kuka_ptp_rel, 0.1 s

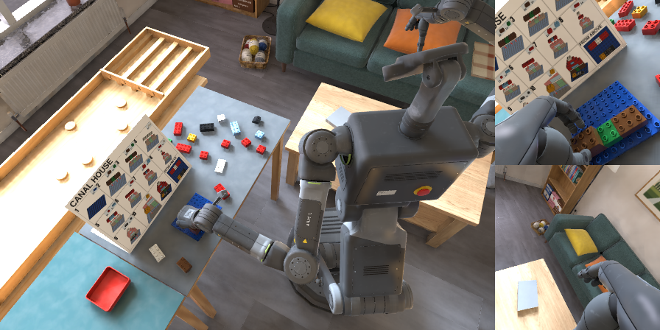R joints 100 47 -65 114 -106 101 -119, 452 -182 422, 0 0 -100, 100 0 0, 96, tips 15 -12 123, 21 106 124, 4 106 125, -13 107 122, -28 104 102. L joints -54 8 75 111 56 -57 -2, -25 628 61, 0 0 -100, -57 -83 0, 31, tips 15 -24 124, 24 -70 125, 7 -70 125, -10 -43 56, -22 -42 51. Torso joints 314. Base. Camera -509 416 1207, 53 1 -85, -5 -100 -4

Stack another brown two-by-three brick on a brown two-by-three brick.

R: PTP_REL {A1 0.26, A2 -0.11, A3 0.10, A4 -0.16, A5 0.16, A6 0.19, A7 -0.06}
L: PTP_REL {A1 -0.12, A2 1.54, A3 1.22, A4 2.68, A5 -1.20, A6 -3.00, A7 3.12}
L: GRIP(43.4)
L: SET_thumb({thumb_x 0.0, thumb_y 2.0, thumb_z 0.0})
L: SET_ring({ring_x 0.1, ring_y 0.5, ring_z 1.8})
L: SET_little({little_x -0.6, little_y -0.8, little_z 2.4})
SET_torso({t1 -1.7})
